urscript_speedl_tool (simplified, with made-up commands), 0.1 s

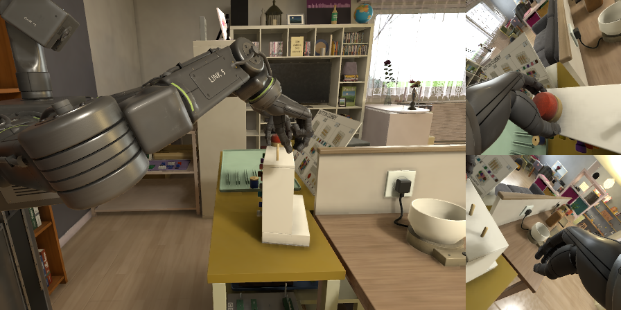R 123 139 546, 14 99 4, 96 -14 26, 6, tips 12 30 105, 20 48 105, 5 48 105, -8 34 56, -17 33 50. L 134 186 805, 0 100 0, -87 0 -50, 56, tips 12 -5 104, 20 -74 106, 5 -73 105, -9 -34 54, -18 -33 49. Base. Camera 1200, -1 27 96, 100 2 0

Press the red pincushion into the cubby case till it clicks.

right: speedl(in_tool([0.000, 0.000, 0.000, 0.00, 0.00, 0.00]), a=5)
right: rq_move(237)
right: set_thumb([0.000, 0.000, 0.000])
right: set_index([0.000, 0.000, 0.000])
right: set_middle([0.000, 0.000, 0.000])
right: set_ring([0.000, 0.000, 0.000])
right: set_little([0.000, 0.000, 0.000])
left: speedl(in_tool([0.004, 0.000, -0.066, 0.00, 0.00, 0.00]), a=5)
left: rq_move(78)
left: set_thumb([0.000, 0.000, 0.000])
left: set_index([0.000, 0.000, 0.000])
left: set_middle([0.000, 0.000, 0.000])
left: set_ring([0.000, 0.000, 0.000])
left: set_little([0.000, 0.000, 0.000])
set_base([0.000, 0.000, 0.00])
